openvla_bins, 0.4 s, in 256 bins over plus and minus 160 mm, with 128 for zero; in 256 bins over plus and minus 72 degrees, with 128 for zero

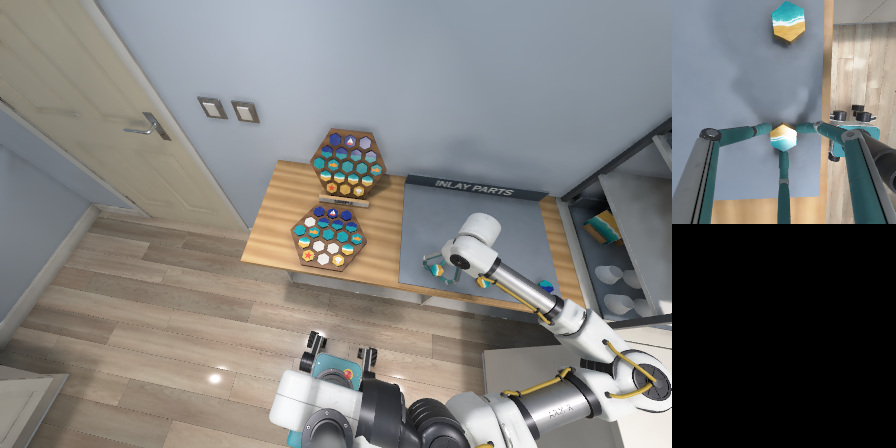R 353 159 880, 1 48 88, -68 65 -35, 43, tips 0 -28 199, 23 13 199, -26 15 200. Base. Camera 877, -1 -47 -88

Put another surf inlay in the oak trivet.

124 120 116 128 129 130 41 128 128 128 128 128 128 128 128 128 128 128 128
